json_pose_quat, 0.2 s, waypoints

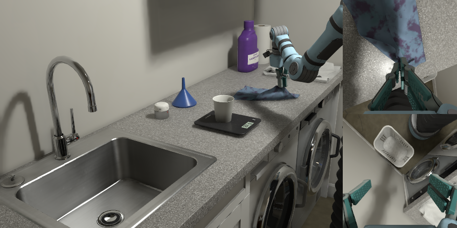R 521 -387 216, 0 0 -100, 0 100 0, 120. L 445 266 86, 14 -17 -98, 48 -85 22, 2. Camera -1048 954 580, 92 -12 -36, -14 -99 -5
{"right": {"position": [0.521, -0.387, 0.216], "rotation": [0.000, 0.000, -1.000, 0.000], "gripper": 0.120}, "left": {"position": [0.445, 0.266, 0.086], "rotation": [0.099, 0.961, 0.253, 0.048], "gripper": 0.002}}

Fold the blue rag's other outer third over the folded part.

{"left": {"position": [0.457, 0.260, 0.096], "rotation": [0.103, 0.978, 0.171, 0.058], "gripper": 0.003}}
